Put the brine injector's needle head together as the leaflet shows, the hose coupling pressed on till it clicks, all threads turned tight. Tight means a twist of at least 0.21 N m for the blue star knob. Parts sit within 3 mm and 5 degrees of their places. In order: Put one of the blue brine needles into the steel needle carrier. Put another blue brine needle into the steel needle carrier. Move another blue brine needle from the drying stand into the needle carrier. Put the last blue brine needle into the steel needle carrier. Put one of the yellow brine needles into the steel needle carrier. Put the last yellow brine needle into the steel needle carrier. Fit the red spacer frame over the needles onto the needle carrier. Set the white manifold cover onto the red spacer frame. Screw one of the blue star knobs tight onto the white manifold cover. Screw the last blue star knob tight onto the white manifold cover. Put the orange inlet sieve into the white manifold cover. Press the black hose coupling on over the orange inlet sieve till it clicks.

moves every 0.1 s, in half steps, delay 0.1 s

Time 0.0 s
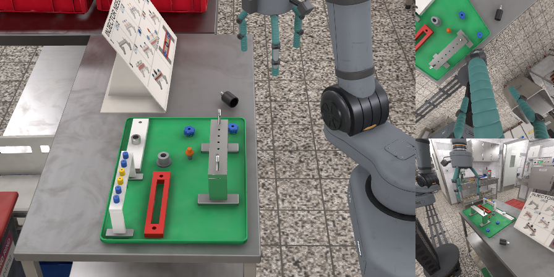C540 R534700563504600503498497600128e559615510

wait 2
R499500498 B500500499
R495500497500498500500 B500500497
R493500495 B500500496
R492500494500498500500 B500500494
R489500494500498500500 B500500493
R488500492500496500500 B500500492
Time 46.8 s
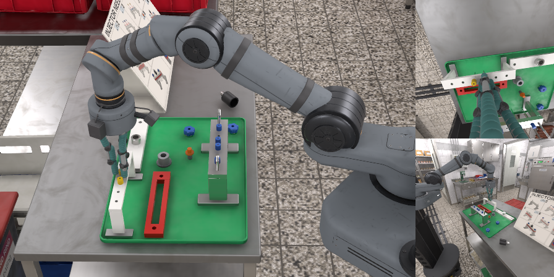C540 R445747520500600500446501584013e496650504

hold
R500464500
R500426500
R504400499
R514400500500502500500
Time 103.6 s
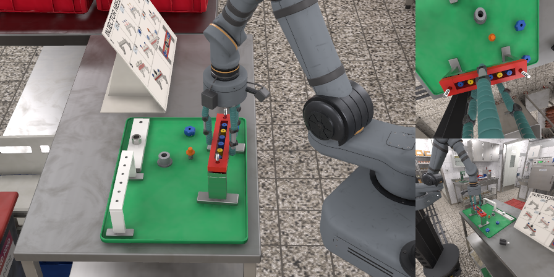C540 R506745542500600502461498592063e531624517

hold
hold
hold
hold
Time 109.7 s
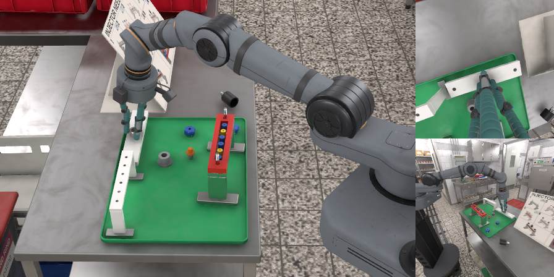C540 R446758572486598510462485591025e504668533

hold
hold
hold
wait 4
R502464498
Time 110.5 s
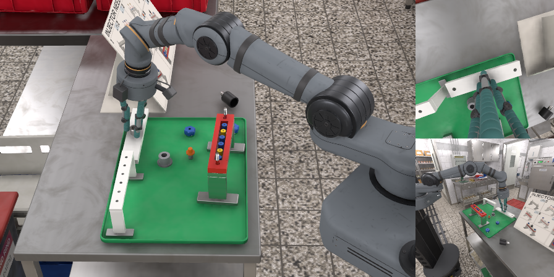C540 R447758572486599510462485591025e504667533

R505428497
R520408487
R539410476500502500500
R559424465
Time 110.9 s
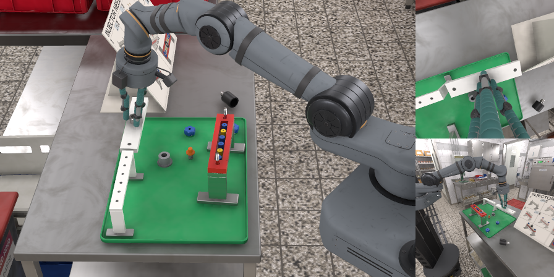C540 R449743570485598510462485591025e508652529

R576440456498504498500
R588458450
R592468449496504497500
R594474447
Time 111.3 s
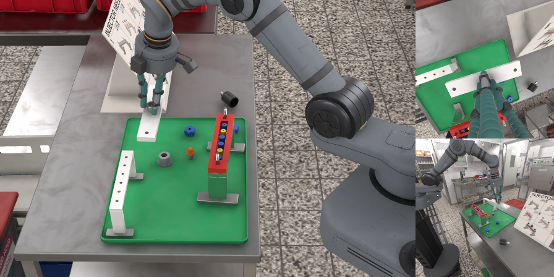C540 R466731561485598511464485592025e522631521

R594478447496504497500e561440452
R594480447
R590480446498504498500
R583480451498504498500
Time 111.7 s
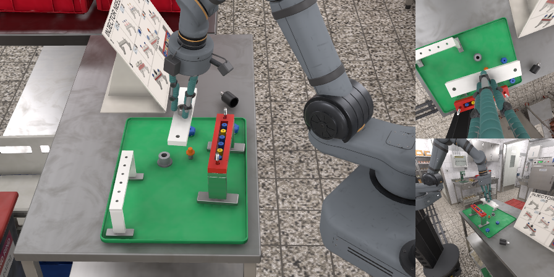C540 R486726550485598510467486593025e536619510

R572484460496504497500
R544492477
R515498492
hold
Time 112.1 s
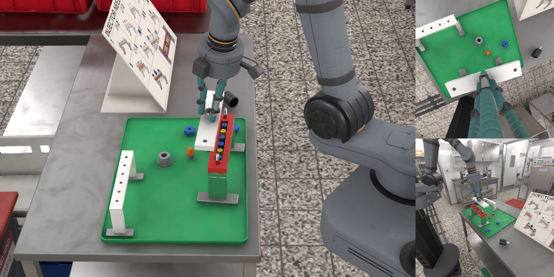C540 R498724543486599509469487594025e544615505

hold
R521502497
R539506495
R533518496
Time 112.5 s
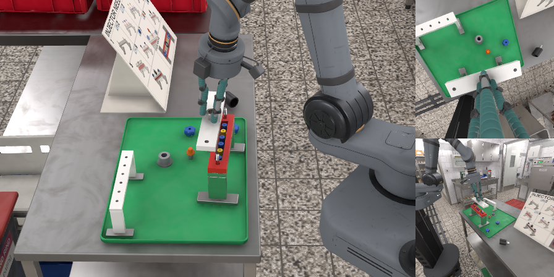C540 R501724542487599509468487594025e546615504

R514528498
R502534500
R500532500
R500520500
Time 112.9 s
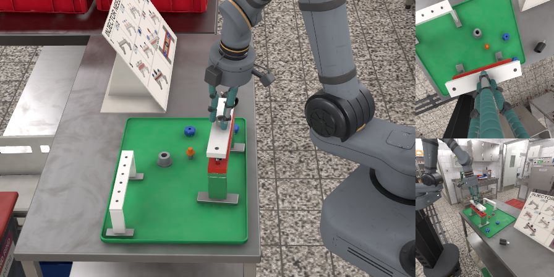C540 R504731542487599509469487594025e544616507

hold
R500498500
hold
R500500500
R500510500
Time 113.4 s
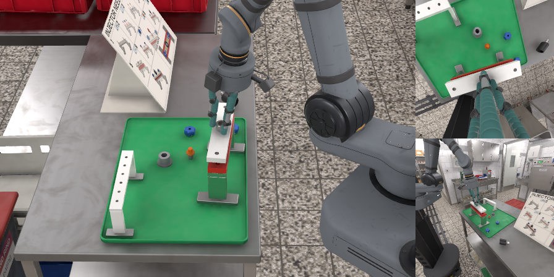C540 R504732542487599509468487594025e543616508

R500520500
R500524500
R500522500
R502514500
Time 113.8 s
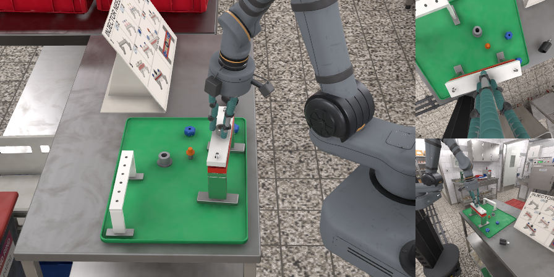C540 R504737542486599509468487594025e540618510

hold
hold
R500504500502498500511
hold
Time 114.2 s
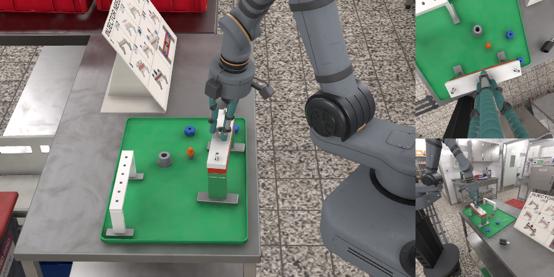C540 R504737542486599508469488594025e540618511

hold
R500502498
hold
hold
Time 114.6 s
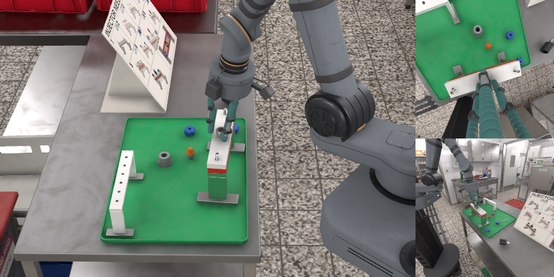C540 R504738542486599509468487594035e540618511

hold
R501468504
R504438515500500500503
R512444551505498497500
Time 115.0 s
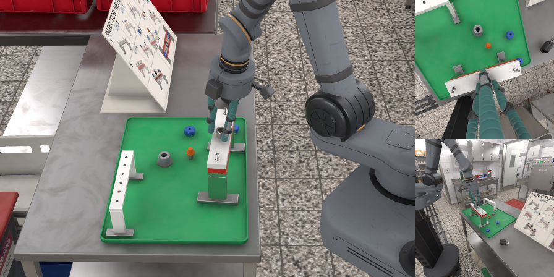C540 R504733543486599509468487594036e544616508

R520470585509496497500
R518488596519496507500
R514492586527496519500
R513492557524498516500
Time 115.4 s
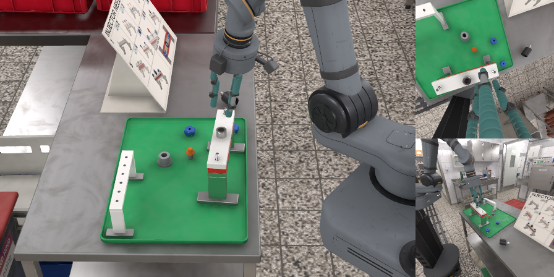C540 R507727560483597518466477591039e549616513

R511498542515498507500
R511516557508496499500
R515536578503496494500
R519560580498498489500
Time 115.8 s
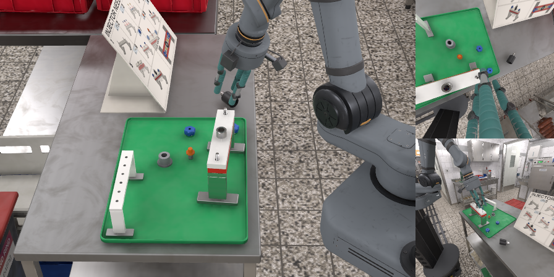C540 R509729572478594527465467588039e550618522

R517582564490498486500
R511602540479498482500
R506608521470498477500
R504592511471500479500
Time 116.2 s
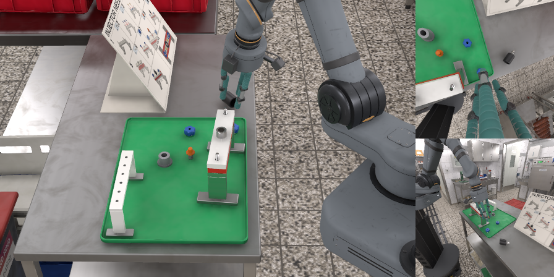C540 R513748584489598514460482590039e541633543

R504564503476500484500
R503530496487500492500
hold
hold
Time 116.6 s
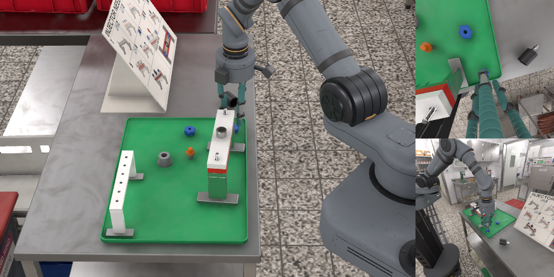C540 R513759584500600500459500591039e537643550

R500500500
R500504502500504500500
R496516501500520500500
R491530503500534500500
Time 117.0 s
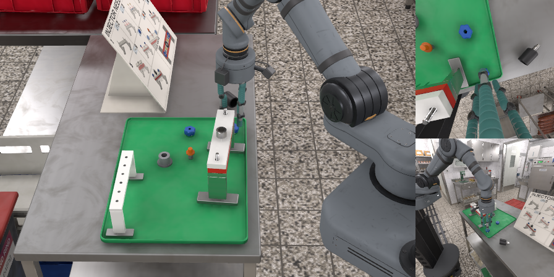C540 R513760584500600500462500592039e536644550

R491544503500528500500
R493548503502516500479
R498532500
R500510500500502500500
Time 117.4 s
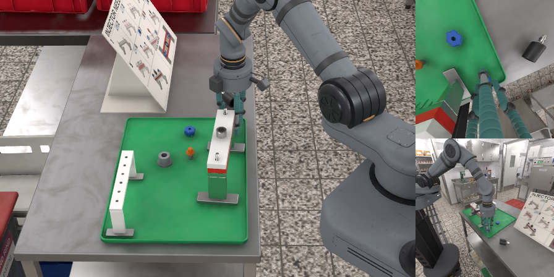C540 R512769585500600500479500598038e533650553

hold
hold
hold
hold
